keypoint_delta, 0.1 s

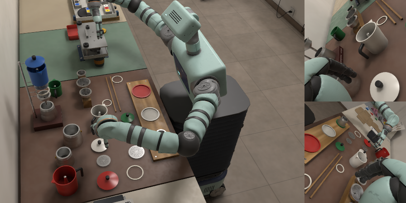R -233 919 1423, 0 100 0, 20 0 -98, 81, tips 13 -10 103, 18 89 104, 3 90 105. L -169 1063 842, 0 100 1, 60 0 -80, 77, tips 13 6 105, 18 -84 106, 3 -84 105. Base. Camera 1177, 3 70 71, 100 -4 0

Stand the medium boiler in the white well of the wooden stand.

R500500500t500500500 L465500491508499511492500485t500500500i500500500m500500500 B500500500
